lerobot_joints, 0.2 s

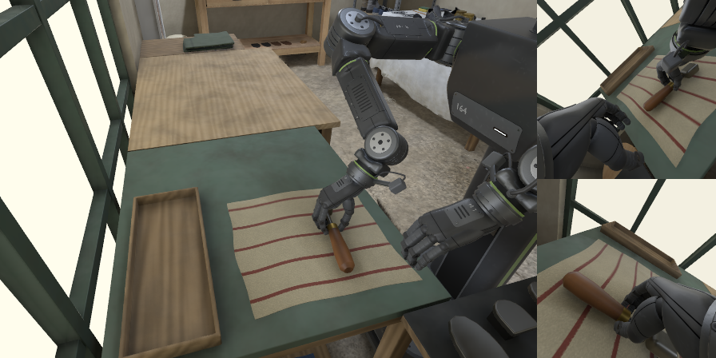R joints 100 4 -118 100 -127 66 -58, 499 86 20, 2 17 -99, 99 -12 0, 19, tips 12 25 104, 17 57 105, 3 57 105, -10 51 102, -23 53 92. L joints -27 106 21 139 62 -49 63, 418 248 113, 0 -7 -100, -99 17 -1, 44, tips 13 -11 104, 18 -68 106, 3 -68 105, -10 -69 102, -23 -70 92. Torso joints 631. Base. Camera 751 518 527, -19 -77 -61, -97 25 0
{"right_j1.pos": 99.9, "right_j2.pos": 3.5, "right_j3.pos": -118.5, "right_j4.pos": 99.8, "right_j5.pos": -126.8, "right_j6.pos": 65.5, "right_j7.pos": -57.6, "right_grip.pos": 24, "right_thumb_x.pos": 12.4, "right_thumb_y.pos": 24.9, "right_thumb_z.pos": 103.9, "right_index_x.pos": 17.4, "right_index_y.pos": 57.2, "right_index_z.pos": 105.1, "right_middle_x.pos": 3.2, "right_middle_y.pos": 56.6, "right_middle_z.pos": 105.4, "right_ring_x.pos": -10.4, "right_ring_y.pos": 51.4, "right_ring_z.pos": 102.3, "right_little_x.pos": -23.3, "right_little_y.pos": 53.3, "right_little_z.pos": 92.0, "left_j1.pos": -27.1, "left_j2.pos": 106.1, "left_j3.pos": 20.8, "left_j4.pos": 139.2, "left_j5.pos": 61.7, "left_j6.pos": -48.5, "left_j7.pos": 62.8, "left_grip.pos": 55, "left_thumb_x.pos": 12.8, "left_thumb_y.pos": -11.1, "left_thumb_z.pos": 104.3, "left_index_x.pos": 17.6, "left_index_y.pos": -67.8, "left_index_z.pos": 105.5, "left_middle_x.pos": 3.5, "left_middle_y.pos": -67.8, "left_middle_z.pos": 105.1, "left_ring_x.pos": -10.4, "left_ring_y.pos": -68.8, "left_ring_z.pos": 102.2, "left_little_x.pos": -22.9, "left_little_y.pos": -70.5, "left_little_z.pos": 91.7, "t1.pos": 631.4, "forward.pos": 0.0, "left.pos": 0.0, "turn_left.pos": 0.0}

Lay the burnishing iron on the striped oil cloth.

{"right_j1.pos": 100.0, "right_j2.pos": 3.5, "right_j3.pos": -118.4, "right_j4.pos": 99.8, "right_j5.pos": -126.7, "right_j6.pos": 65.5, "right_j7.pos": -57.6, "right_grip.pos": 26, "right_thumb_x.pos": 12.5, "right_thumb_y.pos": 24.2, "right_thumb_z.pos": 103.9, "right_index_x.pos": 17.3, "right_index_y.pos": 57.9, "right_index_z.pos": 105.2, "right_middle_x.pos": 3.2, "right_middle_y.pos": 58.6, "right_middle_z.pos": 105.4, "right_ring_x.pos": -10.4, "right_ring_y.pos": 53.4, "right_ring_z.pos": 102.3, "right_little_x.pos": -23.3, "right_little_y.pos": 55.3, "right_little_z.pos": 92.0, "left_j1.pos": -32.3, "left_j2.pos": 108.2, "left_j3.pos": 22.0, "left_j4.pos": 139.9, "left_j5.pos": 55.9, "left_j6.pos": -47.0, "left_j7.pos": 68.7, "left_grip.pos": 55, "left_thumb_x.pos": 12.9, "left_thumb_y.pos": -10.8, "left_thumb_z.pos": 104.4, "left_index_x.pos": 17.6, "left_index_y.pos": -68.0, "left_index_z.pos": 105.5, "left_middle_x.pos": 3.5, "left_middle_y.pos": -67.8, "left_middle_z.pos": 105.2, "left_ring_x.pos": -10.5, "left_ring_y.pos": -68.7, "left_ring_z.pos": 102.2, "left_little_x.pos": -22.8, "left_little_y.pos": -70.6, "left_little_z.pos": 91.7, "t1.pos": 631.4, "forward.pos": 0.0, "left.pos": 0.0, "turn_left.pos": 0.0}
